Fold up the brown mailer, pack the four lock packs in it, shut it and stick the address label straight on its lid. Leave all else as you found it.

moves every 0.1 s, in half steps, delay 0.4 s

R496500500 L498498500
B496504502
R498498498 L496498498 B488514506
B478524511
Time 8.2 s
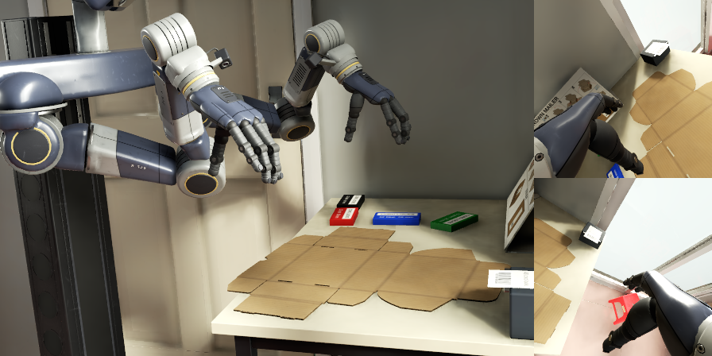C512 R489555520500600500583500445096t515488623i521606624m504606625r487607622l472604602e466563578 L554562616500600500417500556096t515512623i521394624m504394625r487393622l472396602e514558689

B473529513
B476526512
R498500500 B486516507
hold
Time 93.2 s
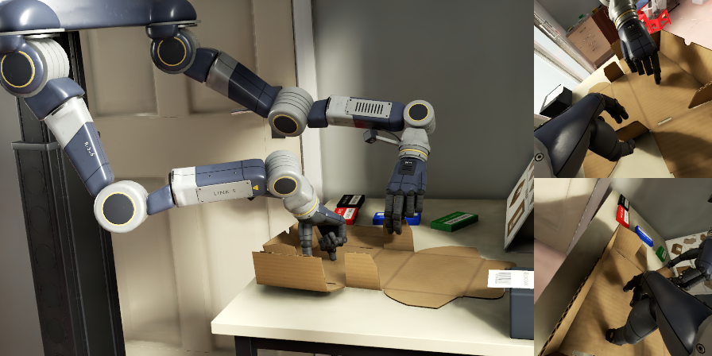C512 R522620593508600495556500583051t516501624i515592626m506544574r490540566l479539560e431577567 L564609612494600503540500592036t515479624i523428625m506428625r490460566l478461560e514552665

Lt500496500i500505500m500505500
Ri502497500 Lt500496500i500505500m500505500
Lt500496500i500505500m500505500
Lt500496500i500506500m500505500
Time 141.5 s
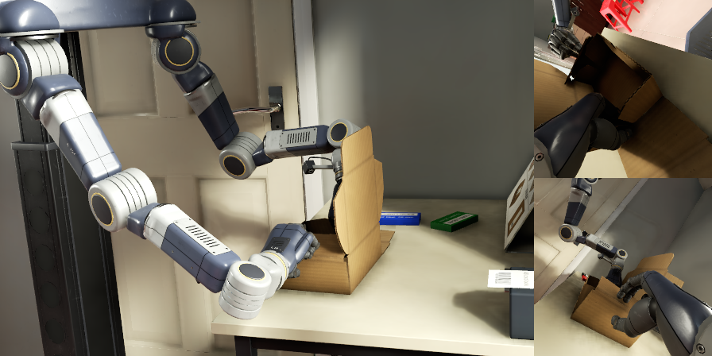C512 R509605558535560573526420554031t515524625i524570626m507570625r490540567l479539560e435570550 L541618612530595500547485587000t517460624i521446627m503449622r490458565l478461560e483578680

hold
Rt500503500m500499500
Rt500504499
Rt500505499
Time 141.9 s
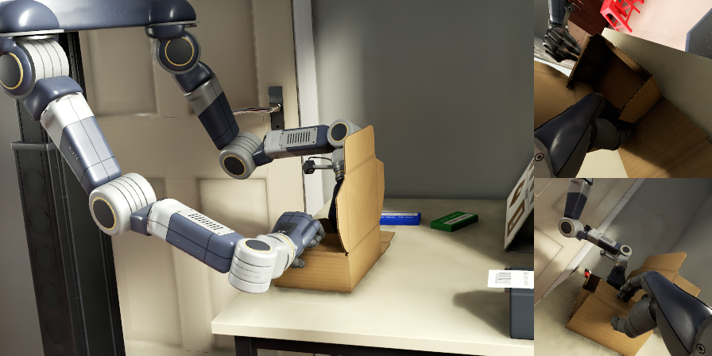C512 R512603563532567567529425560033t515522625i524570626m507571626r490540567l479539560e434573556 L541618612530595500547485587000t517460624i521446627m503449622r490459565l478461560e483578680

R504502508492500504500
R507502510482500509500t500505499
R507504512477500511500t500506499m499499499
R507504512473500513500
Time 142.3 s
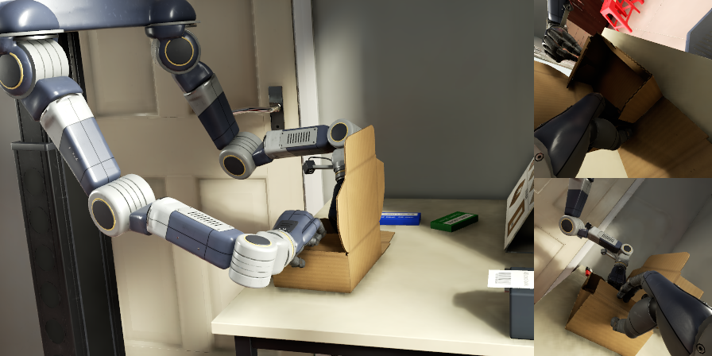C512 R512603564532568567529426561034t515521625i524570626m507571626r490540567l479539560e433574557 L541618612530595500547485587000t517460624i521446627m503449622r490459565l478461560e483578680

R507504512471500514500
R507506512471500514500m500499500
R507508512471500516500t500506499
R507512514469500518500
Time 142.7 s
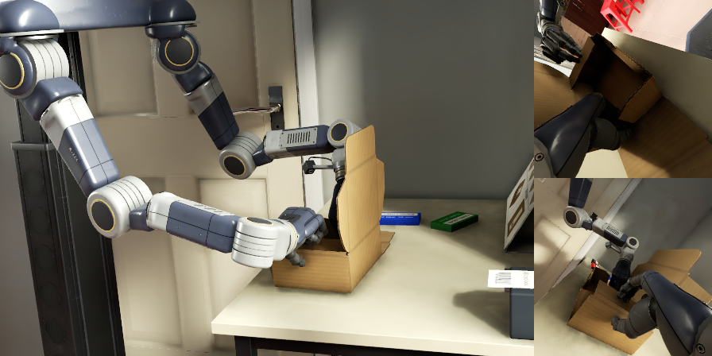C512 R512603565527578556534437570032t515523624i524570626m506570625r490540567l479539560e432575558 L541618612530596500547486587000t517460624i521446627m503449622r490459565l478461560e483578680

R505512512475498513500t501507499m500500501
hold
Rm500501502
Rt501508499m501501503
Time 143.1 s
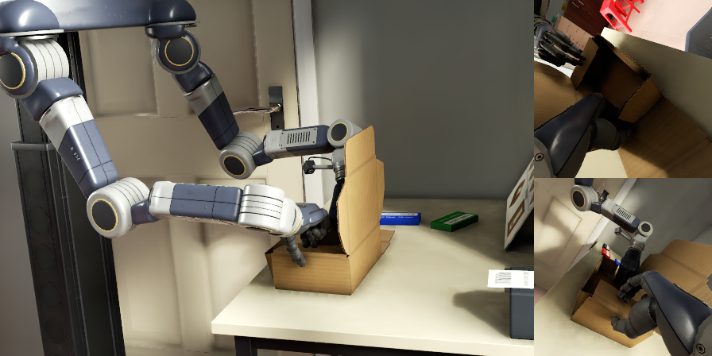C512 R513604565518591538540458582032t515522624i524570626m506570624r490540567l479539560e431576560 L541618612530595500547485587000t517460624i521446627m503450622r490458565l478461560e483578679

Rt500504500m500501502
Rt497483500m501512500
Rt495476501
Rt495471498
Rt496476496m500513499
Rt498482494m500509499
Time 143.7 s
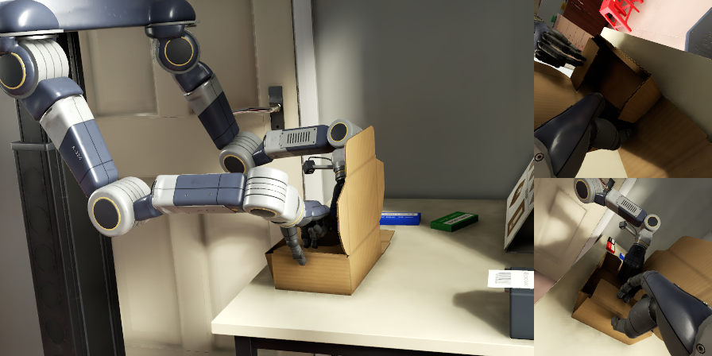C512 R513604566516594531540465585032t515522625i524570626m506569624r490540567l479539560e432575560 L541618612530595500547485587000t517460624i521446627m503450622r490458565l478461560e483578679

R500514502496500502500m500506500
hold
hold
Rm500499500
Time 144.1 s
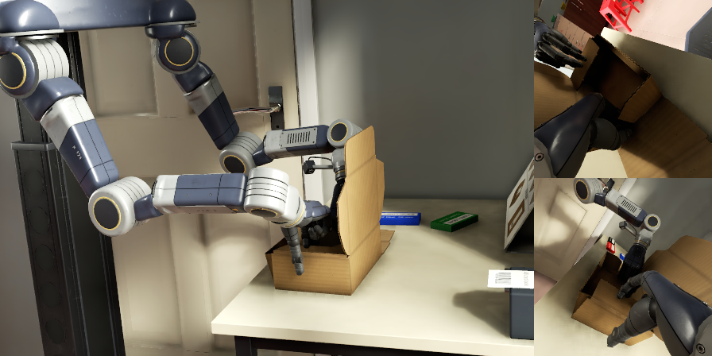C512 R513604566515594531540465585068t510493624i523569625m507582624r490540567l479539560e432575560 L541618612530595500547485587000t517460624i521446627m503450622r490458565l478461560e483578679

hold
hold
R498512504494508502500
R496512504492516500500
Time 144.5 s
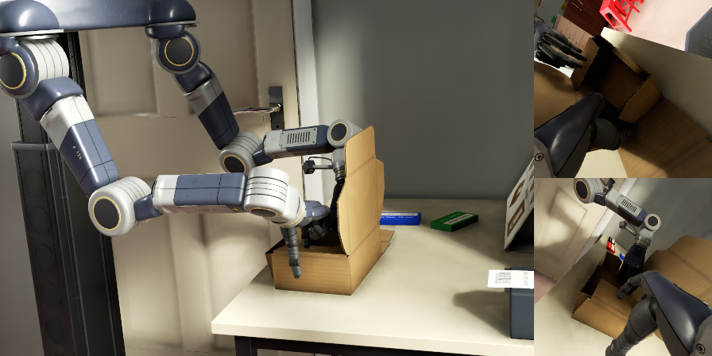C512 R513604566515594531540465585082t509482620i524570625m507588624r490540567l479539560e432575560 L541618612530595500547485587000t517460624i521446627m503450622r490458565l478461560e483578679

R494510506490522501500
R492510506488530503500
R492510506488534503500
R492510506488536503500
R494510506488536505500
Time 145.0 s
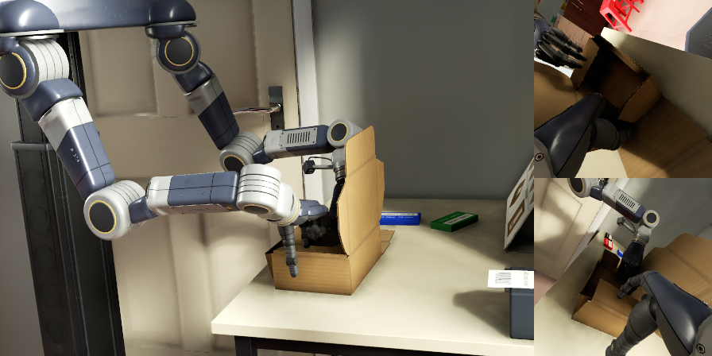C512 R513604566518595527547467582082t509482620i524570625m507588623r490540567l479539560e430577561 L541618613530595500547485587000t517460624i521446627m503450622r490458565l478461560e483578679

R494510506488534505500
R494510508488534507500
R496510508488536509500
R496510506488536509500
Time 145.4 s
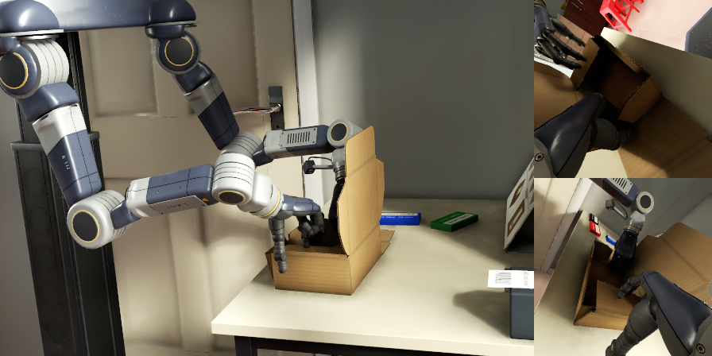C512 R511603567522596515567473569082t509482620i524569625m507588623r490540567l479539560e420582567 L541618613530595500547485587000t517460624i521446627m503450622r490458565l478461560e483578679

R496510506490534509500
R498510506490534509500
R498510506490534509500
R498510506492534508500
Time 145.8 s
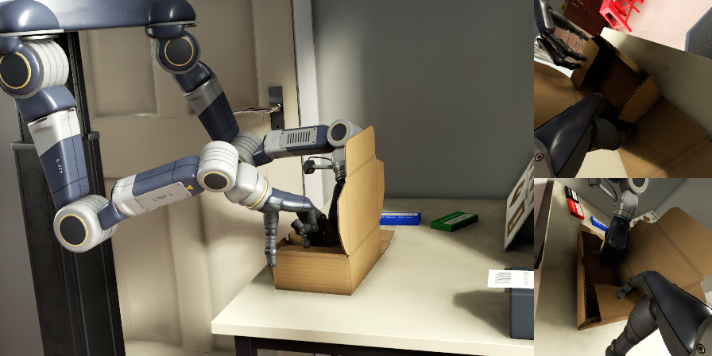C512 R510603568521598503584480551082t509482620i524569625m507588623r490540567l479539560e412585572 L541618613530595500547485587000t517460624i521446627m503450622r490458565l478461560e483578679

R498510506492536508500
R498510506492536508500
R498512506494534506500
R500512506494534504500
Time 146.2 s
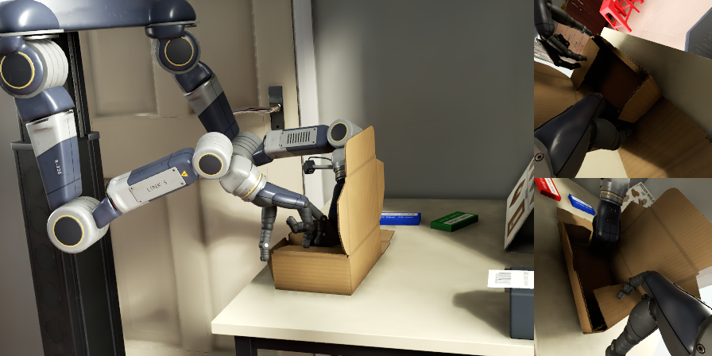C512 R509602569517598492595486529081t509482620i524568625m507588623r490540567l479539560e408586574 L541618613530595500547485587000t517460624i521445627m503450622r490458565l478461560e483578679

R498512504494536502500
R498512504496534498500
R498514504498532496500
R498514504498530492500
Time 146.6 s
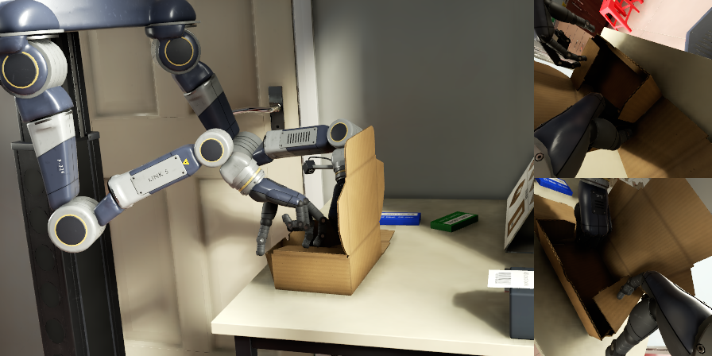C512 R508602571511598486599489503081t509482620i523568625m507588623r490540567l479539560e407586575 L541618613530595500547485587000t517460624i521445627m503450622r490458565l478461560e483578679

R498514504495526488500
R500514502493520486500
R500514502493516488500
hold
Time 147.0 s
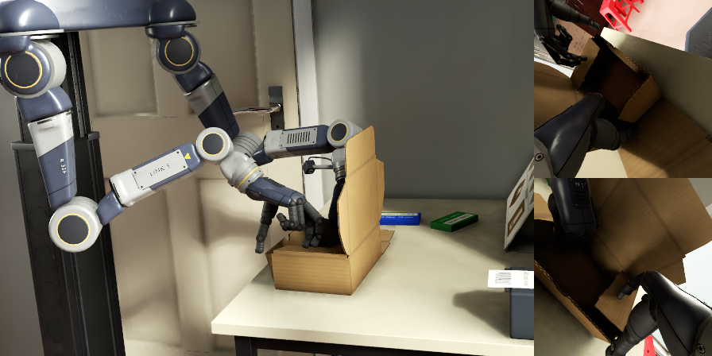C512 R508603572511598481597485479081t509482620i523568625m507588623r490540567l479539560e406586576 L541618613530595500548485587000t517460624i521445627m503450622r490458565l478461560e483578679

R500512498498504500500
hold
R502510496
Rt500504502
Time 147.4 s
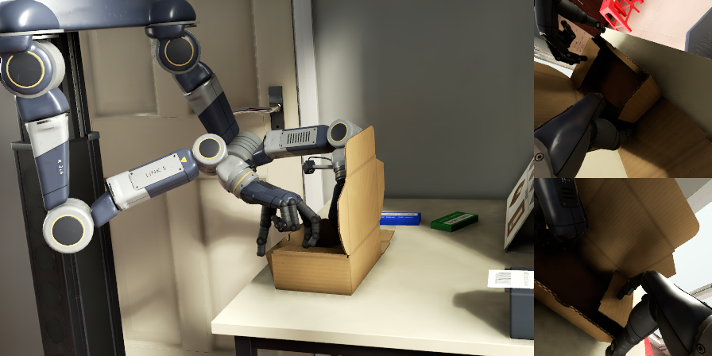C512 R508603573519595476591474467081t509482620i523568625m507588623r490540567l479539560e402587576 L541618613530595500547485587000t517460624i521445627m503450622r490458565l478461560e483578679

Rt502516504
Rt503520504
Rt503520503
Rt505523500
Rt506528498
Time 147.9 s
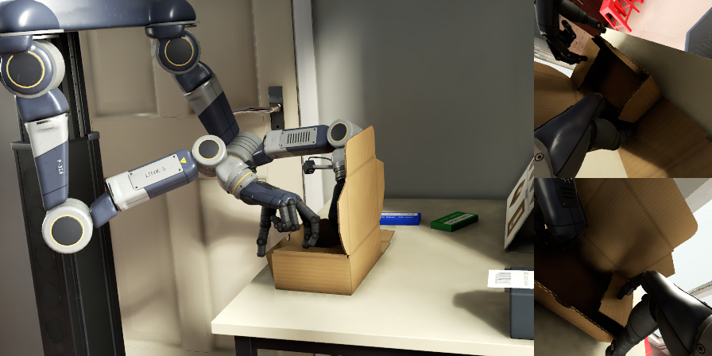C512 R508603573519595475590473467081t509482620i523568625m507588623r490540567l479539560e402587576 L541618613530595500547485587000t517460624i521445627m503450622r490458565l478461560e483578679

Rt507530496
Rt506525494
Rt504510499
Rt501493504
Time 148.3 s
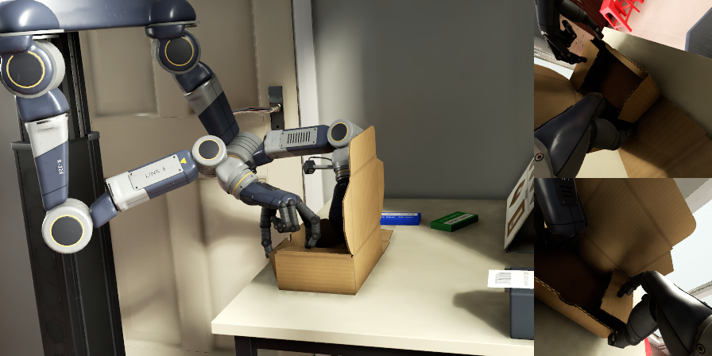C512 R507604573519595475590473467067t510499624i524573626m507588623r490540567l479539560e402587576 L541618613530595500547485587000t517460624i521446627m503450622r490459566l478461560e483578680

hold
hold
Rt498487500
hold
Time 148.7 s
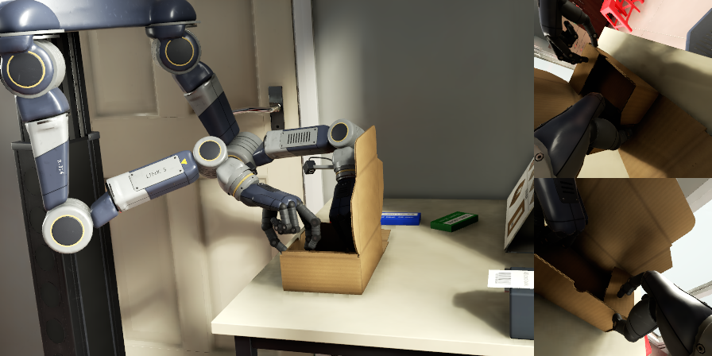C512 R507604573518595475591474467037t517527620i524572626m507588623r490540567l479539560e402587576 L541618613530595500547485587000t517460624i521446627m503450622r490459566l478461560e483578680

hold
hold
hold
R502504500502500504500
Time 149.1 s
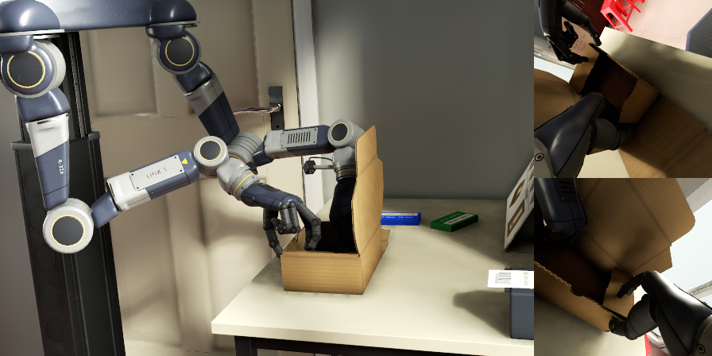C512 R508604573518595475591474467049t517515625i524571626m507588623r490540567l479539560e402587576 L541618613530595500547485587000t517460624i521446627m503450622r490459566l478461560e483578680

R502506500505502510500
R504506502505502512500
R504506502505502510500
hold
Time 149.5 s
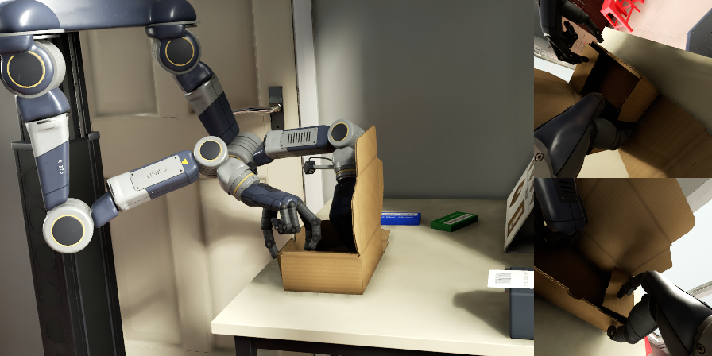C512 R508604573518595475591474467058t515507624i524571626m507588623r490540567l479539560e402587576 L541618613530595500547486587000t517460624i521446627m503450622r490459566l478461560e483578680

R502502500500500504500
hold
Rm500500501
Rt499494500
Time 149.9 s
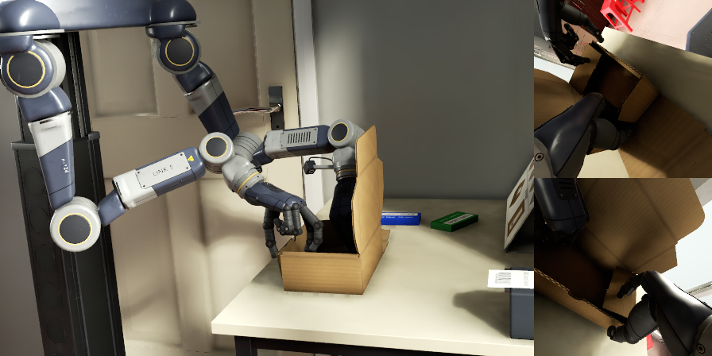C512 R508605573511597478592481465058t515506624i524571626m507588623r490540567l479539560e406586577 L541618613530595500547486587000t517460624i521446627m503450622r490459566l478461560e483578680

Rt497485500m501500501
Rt497484499m501501501
Rt497484497
hold
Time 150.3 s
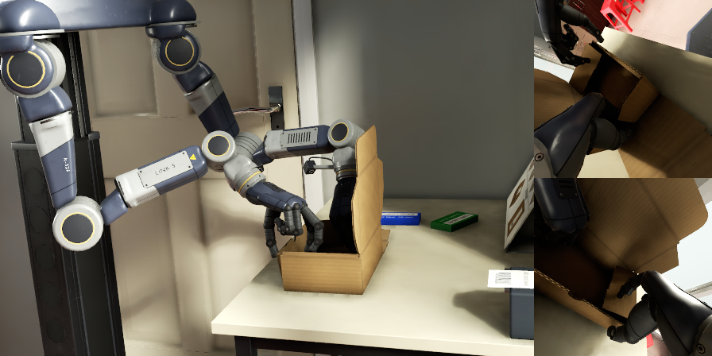C512 R508605573510597478592483465057t515506624i524570626m507588623r490540567l479539560e407586577 L541618613530595500547485587000t517460624i521446627m503450622r490459566l478461560e483578680

Rm500501500
Rm499501499
Rm498501499
Rm498500499
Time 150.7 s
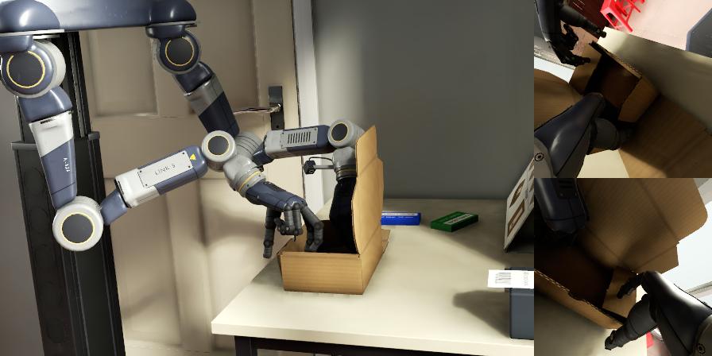C512 R508605573510597478592483465074t512490623i524570626m508588624r490540567l479539560e407586577 L541618613530595500547485587000t517460624i521446627m503450622r490459566l478461560e483578680

hold
Rm501499500
hold
Rm501500501
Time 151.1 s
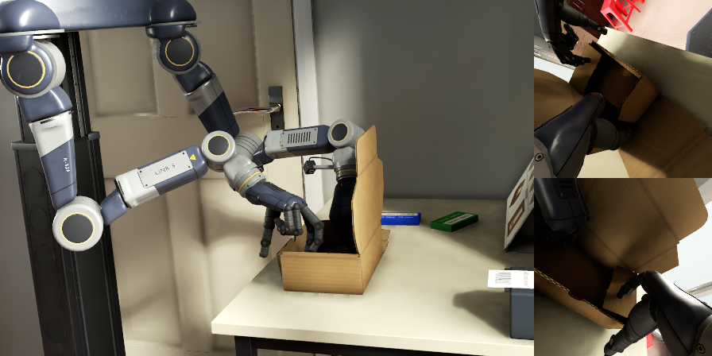C512 R508605573510597478592483465080t511485622i524570626m507589623r490540567l479539560e407586577 L541618613530595500547485587000t517460624i521446627m503450622r490459566l478461560e483578680

R500504500500498500500
R502504496500484500500
R502502492500468502500
R501502490498460504500m501500501
R501502490498460504500
R501502490500462502500
